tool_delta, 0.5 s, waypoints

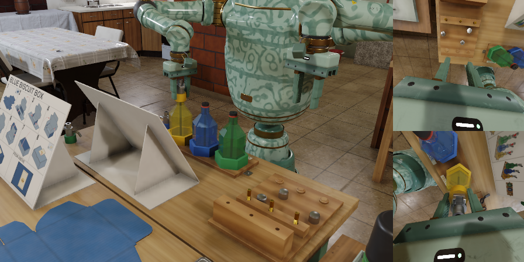R -54 399 1182, 0 100 -1, -84 -1 -55, 40. L 264 283 798, -2 100 0, -62 -1 78, 39. Base. Camera 590, 0 42 91, 100 -1 0

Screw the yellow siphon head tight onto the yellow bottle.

R500500502500501620490 L500500500 B500500500
